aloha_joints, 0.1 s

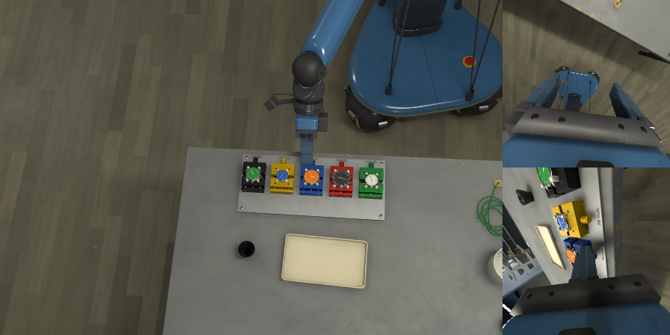R joints 37 17 63 24 -44 -127, 583 -517 889, 66 -14 -74, -72 16 -67, 0. L joints -28 28 87 0 -114 -151, 530 -25 1057, 1 -1 -100, 1 -100 1, 94. Torso joints 817. Camera 1077 -574 2218, -35 -6 -94, 13 99 -11
[-0.490, 0.493, 1.516, 0.005, -1.994, -2.643, 1.00, 0.648, 0.296, 1.104, 0.423, -0.759, -2.210, 0.00, 0.817]

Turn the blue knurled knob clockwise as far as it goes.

[-0.488, 0.489, 1.524, 0.006, -1.998, -2.645, 1.00, 0.627, 0.270, 1.169, 0.382, -0.785, -2.156, 0.01, 0.816]
